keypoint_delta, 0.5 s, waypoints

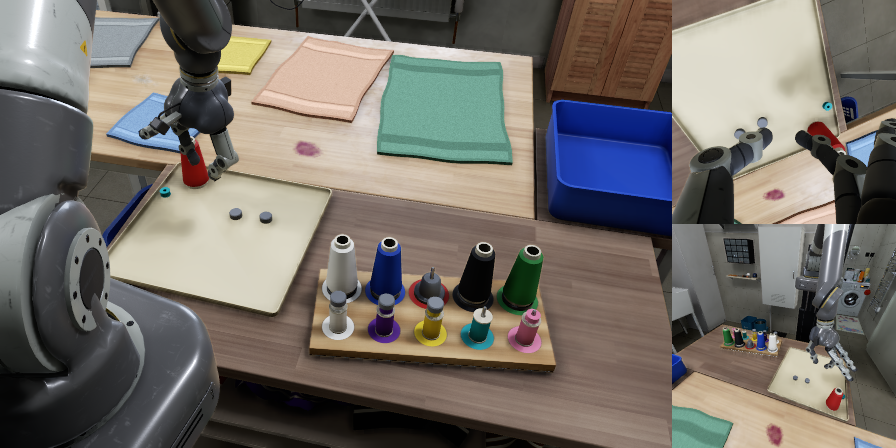R -239 659 875, -12 99 9, -78 -15 61, 30, tips 0 -28 176, 30 122 159, 0 26 178, -30 125 157. Base. Camera 1620, 0 68 73, 100 0 0

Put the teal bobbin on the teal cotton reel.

R376574582485500510488496498t500500499i500503497m500500501r500500500 B500500500
